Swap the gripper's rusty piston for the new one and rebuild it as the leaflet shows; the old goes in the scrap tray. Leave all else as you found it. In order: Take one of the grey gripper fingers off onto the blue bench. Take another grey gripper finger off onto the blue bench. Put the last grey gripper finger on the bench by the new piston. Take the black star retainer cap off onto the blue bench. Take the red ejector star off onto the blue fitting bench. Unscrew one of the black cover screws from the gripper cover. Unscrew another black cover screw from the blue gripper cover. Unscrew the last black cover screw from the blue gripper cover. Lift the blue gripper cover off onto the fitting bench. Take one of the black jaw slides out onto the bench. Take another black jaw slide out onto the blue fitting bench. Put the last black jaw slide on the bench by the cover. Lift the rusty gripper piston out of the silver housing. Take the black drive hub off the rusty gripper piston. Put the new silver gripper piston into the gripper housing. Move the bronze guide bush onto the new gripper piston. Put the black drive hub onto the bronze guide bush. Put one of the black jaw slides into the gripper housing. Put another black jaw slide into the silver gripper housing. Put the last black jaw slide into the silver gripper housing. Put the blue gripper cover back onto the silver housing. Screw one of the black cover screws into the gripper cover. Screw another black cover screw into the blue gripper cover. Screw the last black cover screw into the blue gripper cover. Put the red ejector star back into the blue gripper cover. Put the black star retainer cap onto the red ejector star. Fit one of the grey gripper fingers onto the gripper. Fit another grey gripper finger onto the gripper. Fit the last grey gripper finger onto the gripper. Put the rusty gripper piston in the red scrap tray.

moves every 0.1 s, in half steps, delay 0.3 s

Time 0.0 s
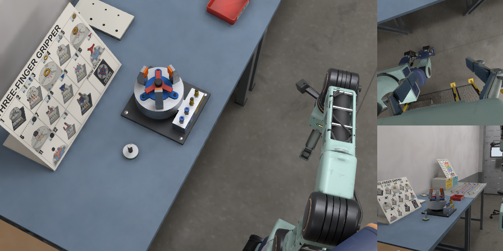C567 R585875404500600499546500589138e566779322

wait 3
Re488500503
hold
Re486500503
hold
Re488500503
hold
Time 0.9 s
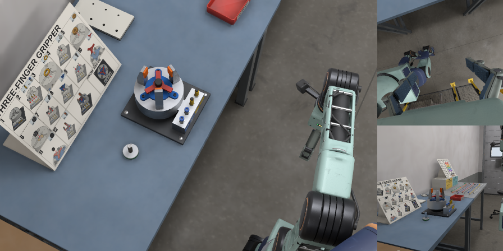C567 R585875404500600499546500589138e565779322

hold
hold
hold
B500499500
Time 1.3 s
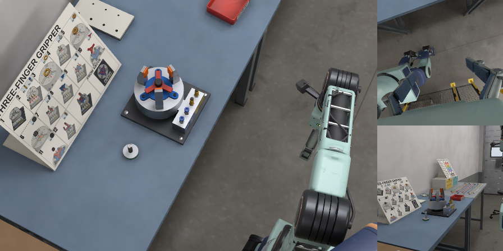C567 R585875404500600499546500589138e563779323

B501496500
B502491500
B504487500
B505483500
B506479500
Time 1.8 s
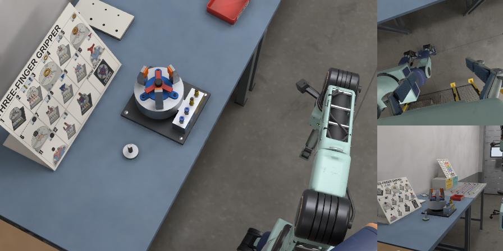C567 R585875404500600500546500589138e563779323

B506475500
B507472500
B508469500
B509467499
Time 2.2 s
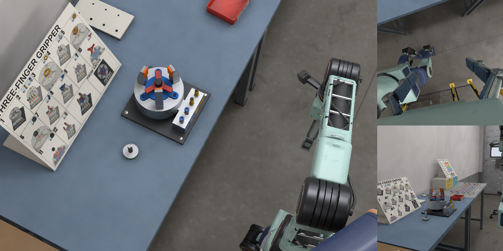C567 R587875412500600500546500589138e564779331

B510465499
B510464500
B510463500
B510462500
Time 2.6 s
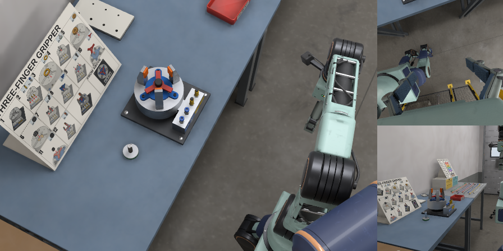C567 R590875425500600500546500589138e567779344

B510461500
B510462500
B510463499
B510465499
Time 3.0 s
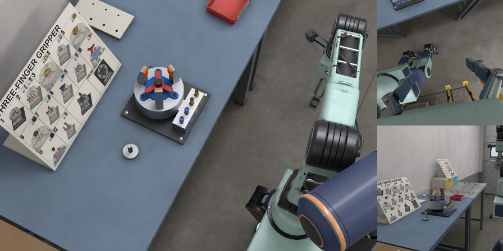C567 R593875441500600500546500589138e571779360

B509467500
B508469500
B507472500
B507475500
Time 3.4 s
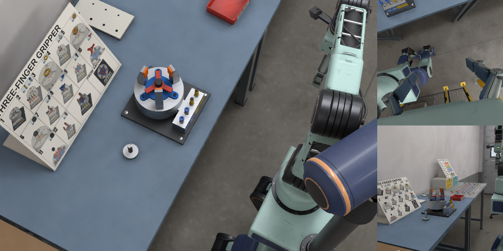C567 R597875458500600499546500589138e574779376

B506479500
B505483500
B503487500
B502491500
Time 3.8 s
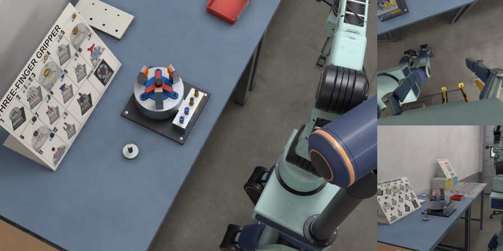C567 R600875470500600499546501589138e577779389

B501495500
hold
hold
hold
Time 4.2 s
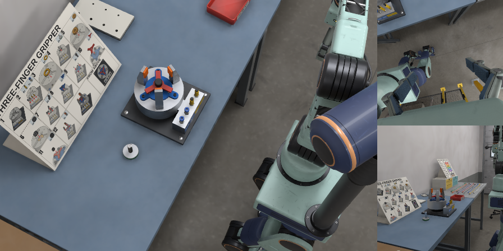C567 R601875476500600499546501589138e578779395

hold
hold
R480502499500494500460
R458506499500488500460
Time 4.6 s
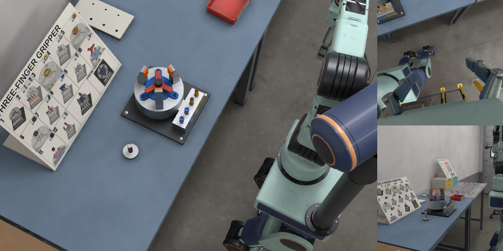C567 R601875476500600500546500589138e578779395

R430508497500482500460
R410510496500476500460
R397512495500472500460
R393514495500470500460
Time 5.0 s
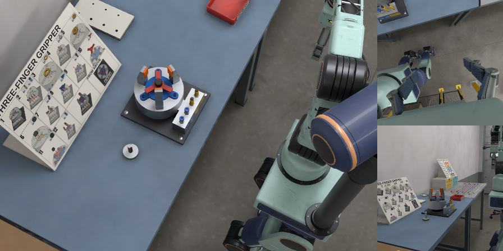C567 R595876476500600500541500591123e578779394

R393514495500470502460
R393514495500472502469
R394514497500472502500
R394516497500470502500
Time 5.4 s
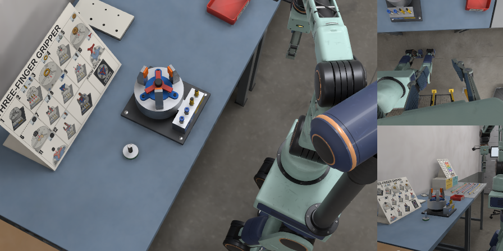C567 R573879475501600500521500598066e577780392

R394516497500470502500
R394516497500472502500
R393516495500472502500
R393518495500470502500
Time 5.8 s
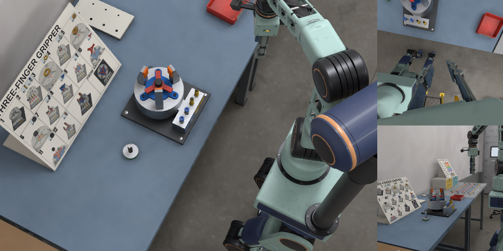C567 R550882474501600500499500600042e577779396

R396518497500470504500
R394520497500470504500e489514579
R394522497500472502500
R398522497500472502500
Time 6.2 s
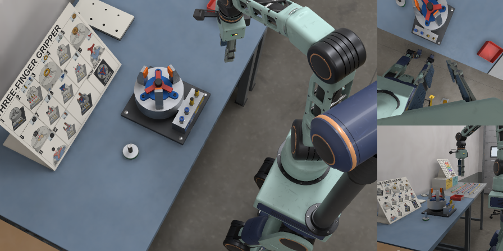C567 R527886473501600500477500597042e577780408

R401524495500472502500
R412528496500476502500
R438532498500482502500
R466534500500488502500
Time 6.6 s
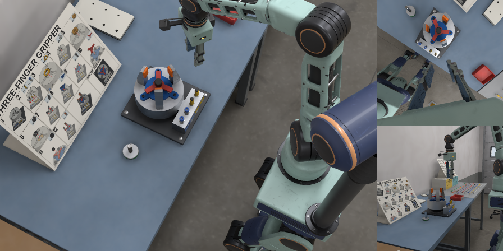C567 R504891472501600500456501590042e572784426

R488538501
R498538502
R502524502
R502508500
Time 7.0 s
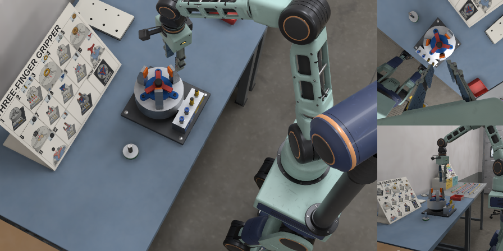C567 R492898471501600499446501584042e564790438

hold
hold
R496512506502500500500
R493526513
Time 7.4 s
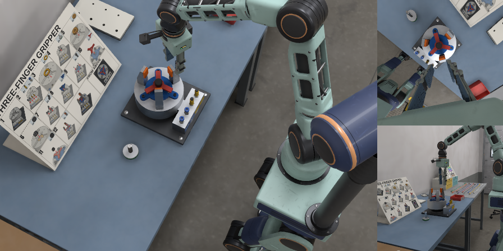C567 R492902471500600499446501584042e563792440

R491538513502498500500
R493544509
R498550502
R500550502
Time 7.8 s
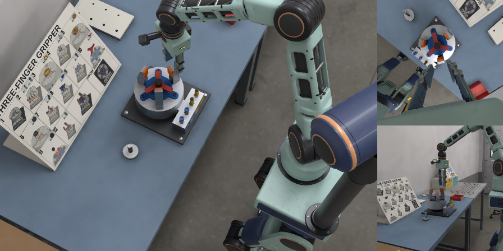C567 R491906473500600500446500584042e562793441

R500540500
R500526500
hold
R500502500
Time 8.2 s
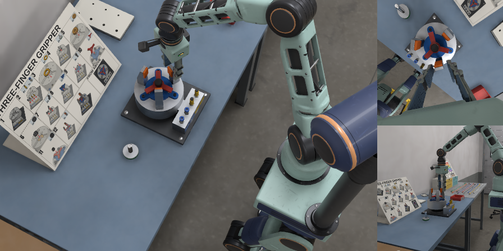C567 R490916474500600501445500584042e559797446

hold
R500500500500500498460
R500500500500500498460
R500500500500500500460
R500500500500500502466
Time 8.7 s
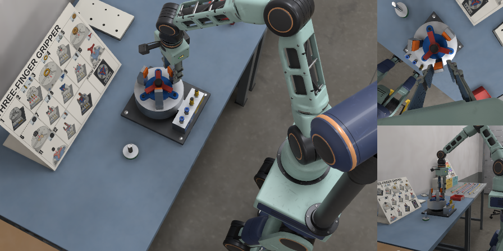C567 R491918474500600501445499584042e557798447

hold
R498500500500500500500
hold
hold
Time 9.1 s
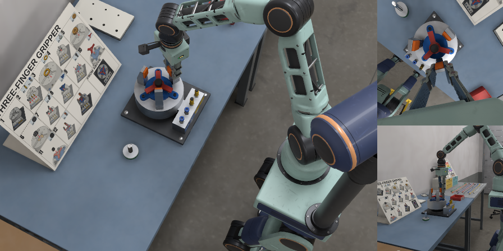C567 R491919474501600501445500584024e557798447

R500492500
R500480500e512496497
R500460500
R502446502
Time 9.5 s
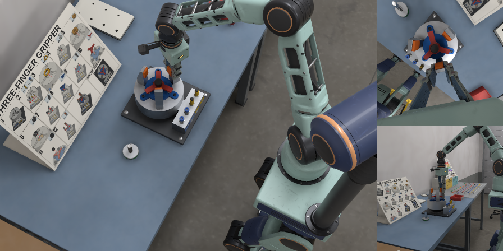C567 R491919474501600501445500584023e557798447

R502454506500502500500
R507470514500506498500
R518494533500512500500
R530516554500516500500
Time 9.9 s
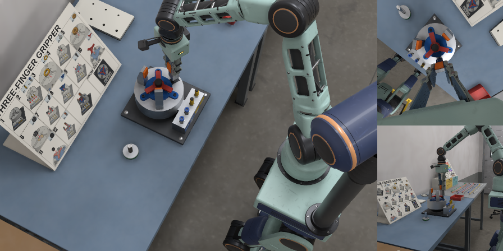C567 R491911474500600501445499584023e560796445

R537536572500522500500
R539550580500526500500
R542558581500526500500
R541560579502526500500
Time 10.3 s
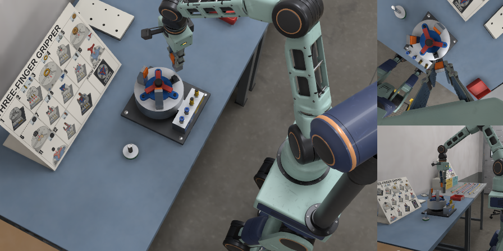C567 R494909481501600501452499588023e562796445

R539562578502528500500
R537564574502528502500
R537566568502526500500
R532566560502524500500
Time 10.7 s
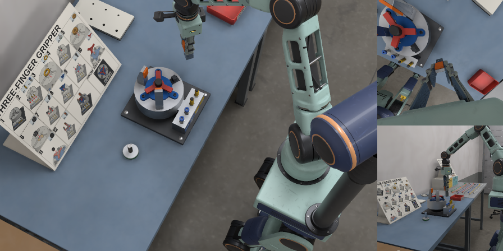C567 R503921498501600500470500595023e562803455

R519558539502518500500e500540534
R509548521502510500500e500530524
R503530508
R500518500
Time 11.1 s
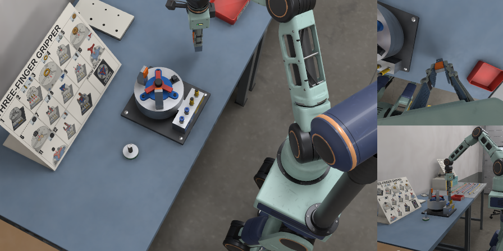C567 R510936513501600500489500599023e561813465

R500508498
hold
hold
R500502500500502500519
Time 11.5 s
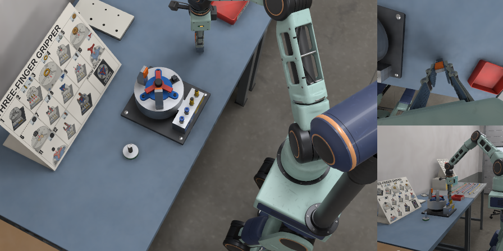C567 R512943515501600501494499600023e561817468

hold
hold
hold
hold
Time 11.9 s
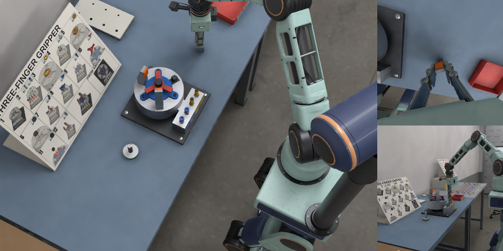C567 R512944515501600501495499600028e561817468

hold
R500488500
R500470500
R500452498
R500440498
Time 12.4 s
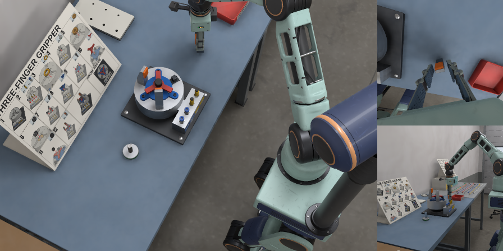C567 R512944515501600501495499600043e561818469

R491432491500506500500
R474430478498512500500
R457434459498518500500
R444438446500522500500
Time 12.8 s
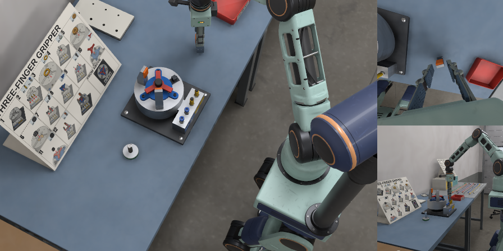C567 R512935515501600501494499600043e562813465

R438444438500522500500
R433448434500522500500
R431454433498522500500
R429456431498522500500
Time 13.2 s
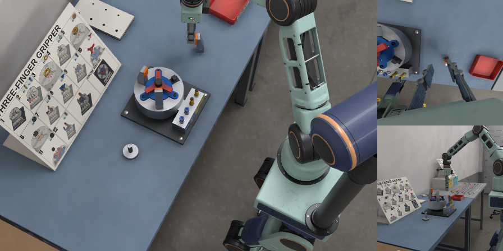C567 R504920507501600501507499600043e560805457

R429462433500522500500
R427466431500522500500
R427474429500522502500e468498478
R429486433500520502500
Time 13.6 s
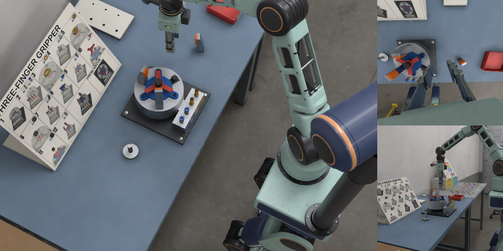C567 R489910493501600501524499597043e553800448

R442502444498518500500
R459522463498514500500
R481542483
R494558494500502502500
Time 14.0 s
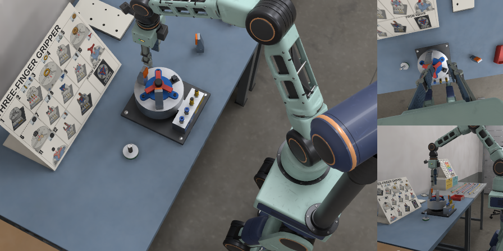C567 R474904478501600502539498592043e546799442

R498558498
R500546500
R502524502
R502510502
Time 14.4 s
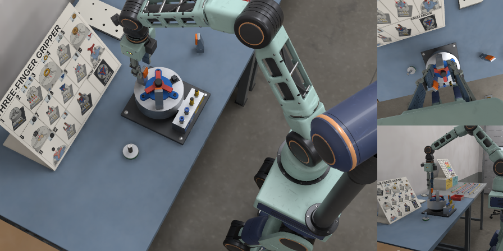C567 R468912472501600501545499589043e540803442

R500502500
hold
R500498500500500500460
R500498500500500500460
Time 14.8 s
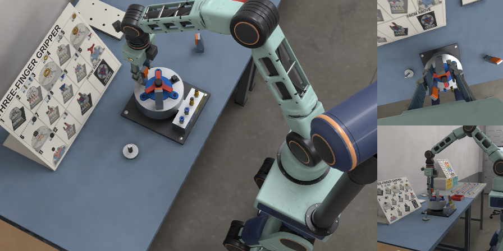C567 R468919473501600501545499589043e539805444

R500500500500500500460
hold
hold
hold
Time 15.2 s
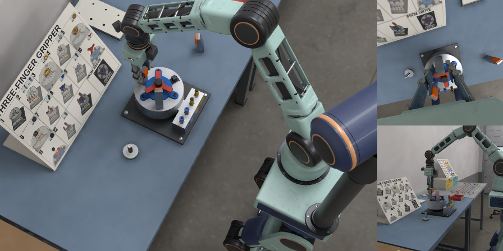C567 R468918472501600501545499589031e539805443

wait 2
R500492500
R500482500
R500460500
R500442502
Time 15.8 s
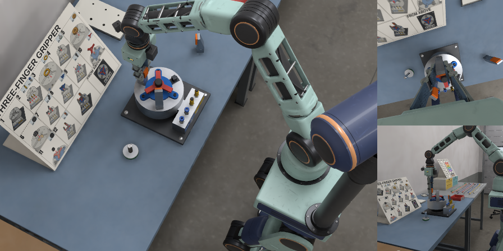C567 R468918472501600501545499589023e539805443

R503452508500502500500
R503470518498506500500
R505494540498512500500
R510518563500518500500
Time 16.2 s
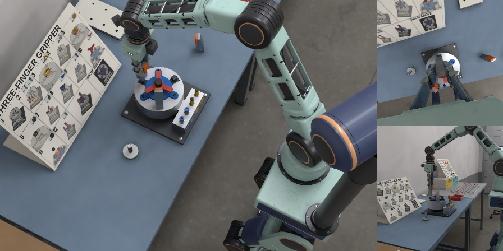C567 R468910473500600501545499589023e541802442

R514540581500522500500
R514550591500526500500
R514556593500528500500
R514560589502526502500
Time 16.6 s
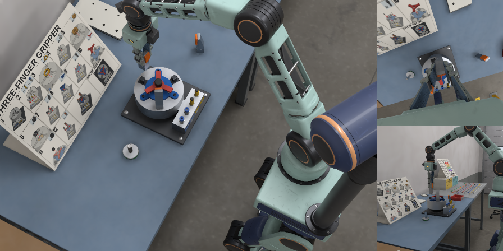C567 R470910483501600500554499584023e541804444

R516564587502526502500e491560551
R514564585502526500500
R511568579500526500500
R511568569502524502500
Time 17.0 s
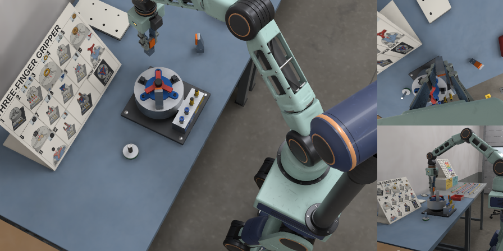C567 R473923502501600500570500572023e538815454

R509560547502518502500
R504548524502512502500
R499532508
R498520500
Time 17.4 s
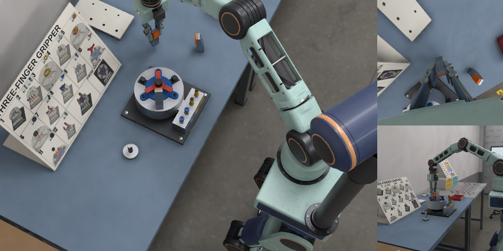C567 R476938519501600499582500558023e535830464

R500508500
hold
hold
hold
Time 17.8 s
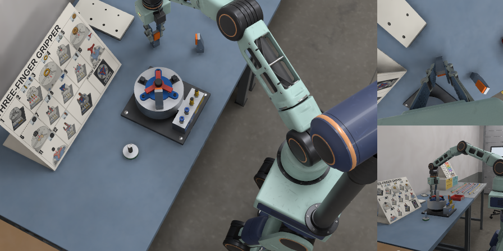C567 R475943520500600500584500555023e534836466

R500502500500500500519
hold
hold
hold
R500496498
